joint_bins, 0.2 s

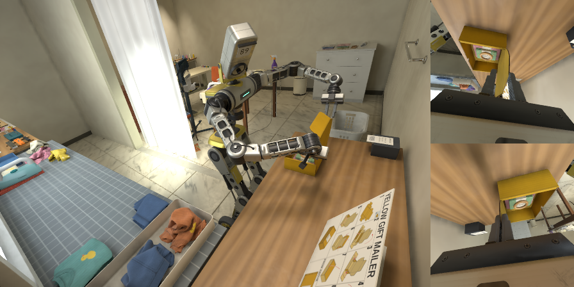R joints 62 36 -58 77 99 -76 -60, 527 -112 153, 0 65 -76, -100 0 0, 2. L joints 98 57 -106 81 134 -65 -81, 511 239 209, 7 -64 -77, 100 0 9, 26. Torso joints 418. Base. Camera 677 -975 773, -56 64 -52, 80 58 -15

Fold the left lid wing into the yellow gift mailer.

128 128 128 128 128 128 128 0 123 118 129 110 134 118 126 60 128 128 128 128
